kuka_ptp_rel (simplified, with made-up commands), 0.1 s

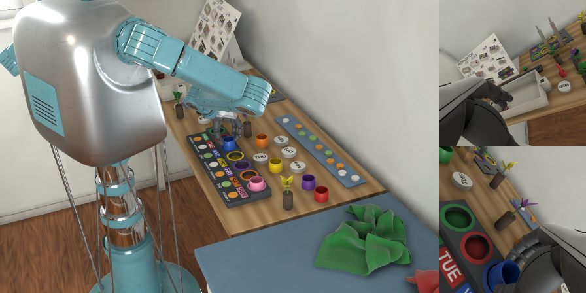R joints 54 38 -102 117 8 -85 104, 365 -154 59, -1 -5 -100, 99 -17 0, 36, tips 15 21 124, 21 70 125, 4 72 125. L joints -23 47 39 144 55 -88 19, 310 387 276, 0 0 -100, -100 0 0, 96, tips 15 12 123, 21 -106 124, 4 -106 125. Torso joints 414. Base. Camera -688 -1311 983, 56 64 -52, 72 -69 -8

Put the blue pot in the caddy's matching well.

R: PTP_REL {A1 -0.25, A2 -0.07, A3 -0.05, A4 -0.46, A5 -0.25, A6 0.38, A7 0.07}
R: GRIP(20.0)
L: PTP_REL {A1 0.05, A2 0.06, A3 -0.08, A4 0.06, A5 -0.04, A6 -0.05, A7 0.11}
